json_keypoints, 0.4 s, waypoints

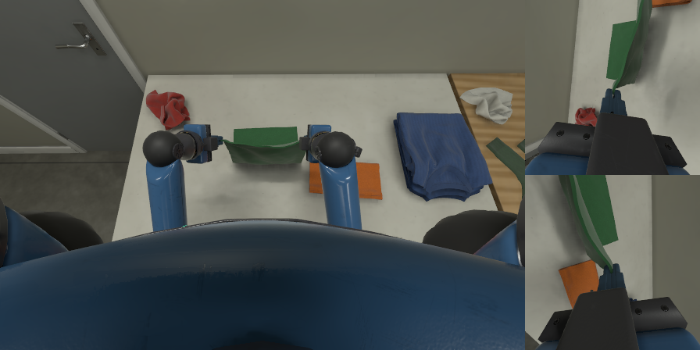R 433 -139 1090, 57 5 -82, 82 -1 57, 4. L 426 133 1102, 54 -31 -79, -82 1 -57, 2. Base. Head 0 69. Camera 86 0 1700, 36 0 -93, 0 -100 0
{"right": {"points": [365.1, -145.4, 1188.5, 423.8, -139.3, 1083.3, 443.1, -139.5, 1096.7]}, "left": {"points": [361.5, 169.9, 1196.2, 416.8, 132.9, 1095.7, 435.2, 132.8, 1108.4]}, "base": [0.0, 0.0, 0.000], "head": [-0.002, 1.201]}

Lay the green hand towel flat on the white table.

{"right": {"points": [287.5, -144.3, 1094.5, 313.7, -137.9, 976.9, 337.7, -138.1, 985.0]}, "left": {"points": [286.7, 170.3, 1104.2, 312.7, 133.4, 992.5, 331.7, 133.3, 998.8]}, "base": [0.1, -0.1, 0.000]}
